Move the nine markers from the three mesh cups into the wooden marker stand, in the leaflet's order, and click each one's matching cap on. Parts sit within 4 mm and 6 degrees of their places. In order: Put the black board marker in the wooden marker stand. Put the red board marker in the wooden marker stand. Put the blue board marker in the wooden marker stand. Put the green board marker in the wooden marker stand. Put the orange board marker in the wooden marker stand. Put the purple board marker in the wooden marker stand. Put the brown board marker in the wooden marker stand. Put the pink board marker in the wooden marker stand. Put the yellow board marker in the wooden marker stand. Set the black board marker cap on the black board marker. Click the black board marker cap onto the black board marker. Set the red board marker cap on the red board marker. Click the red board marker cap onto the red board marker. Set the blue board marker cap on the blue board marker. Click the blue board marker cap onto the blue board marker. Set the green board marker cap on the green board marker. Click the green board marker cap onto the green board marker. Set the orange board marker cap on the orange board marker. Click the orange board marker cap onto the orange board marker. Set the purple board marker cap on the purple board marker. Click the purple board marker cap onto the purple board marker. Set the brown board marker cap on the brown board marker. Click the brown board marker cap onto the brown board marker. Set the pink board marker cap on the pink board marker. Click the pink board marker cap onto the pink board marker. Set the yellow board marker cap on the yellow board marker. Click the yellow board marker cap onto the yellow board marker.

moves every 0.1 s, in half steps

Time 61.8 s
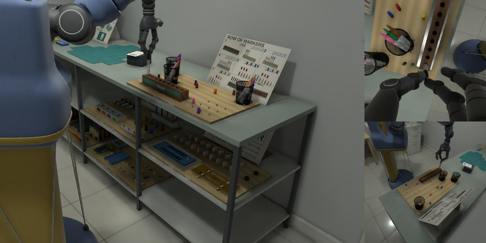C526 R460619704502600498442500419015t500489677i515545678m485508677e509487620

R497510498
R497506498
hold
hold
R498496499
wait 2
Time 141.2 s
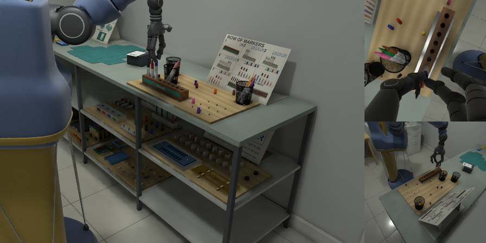C526 R472623691506600500451503413015t500490677i515545678m485509677e513485606

R498526499
R498522496
R498516496
hold
R497500498
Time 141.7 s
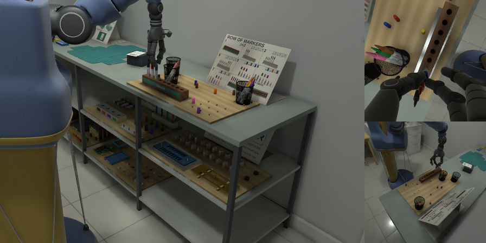C526 R472629691506600500451503413015t500490677i515545678m485509677e514488609

hold
hold
Rt500497499m500503500
hold
hold
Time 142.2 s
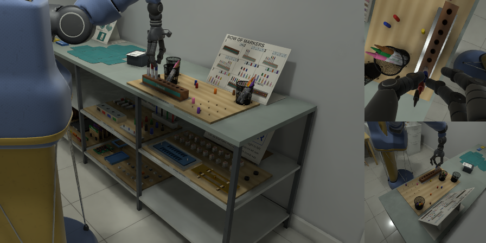C526 R472629691506600500451503413018t500488676i515545678m485511677e514488609

Rt500497499m500503499
Rt500496500m500503500
Rt500496500m500503500
Rt500495501m500505501
Rt500495500m500505501
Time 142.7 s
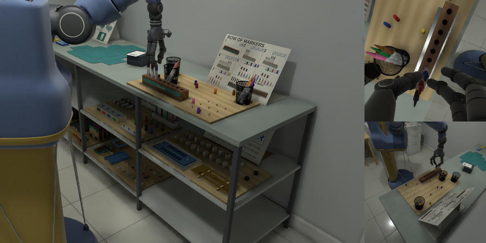C526 R472629691506600500451503413026t500482676i515545678m485516677e514488609

Rt500496500m500505501
Rt500497500m500504501
hold
hold
R500474500499502504500
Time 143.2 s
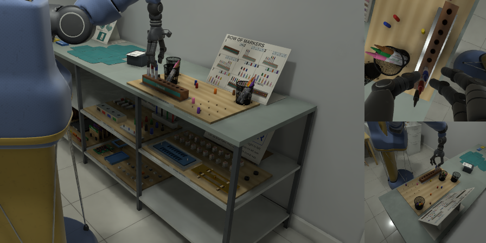C526 R472629691505600500451502413032t500478676i515545678m485520678e514488609

R503450502500504510500
R514432508498508516500
R528430516496510522500
R550448531495512526500
R568474540494512531500e525534491
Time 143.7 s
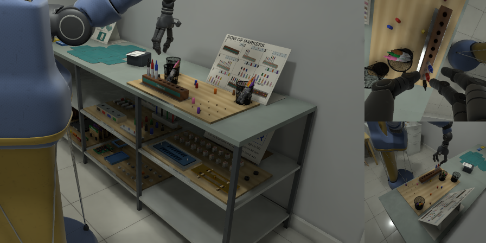C526 R480614697486599497444490418032t500478676i515545678m485521678e518490598

R577498544493514532500
R577514544490514533500
R578528543490514533500
R578534543491514531500
R570538537492512527500
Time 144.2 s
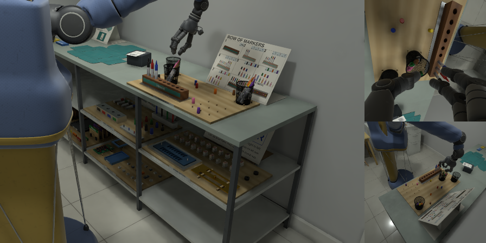C526 R498619708459591491441467426032t500478676i515545678m485521678e523502607

R558540533494508521500e497534569
R536536523497506513500e494524556
R516528512498504506500e499524537
R503516502500502503500e504520518
Re503512510
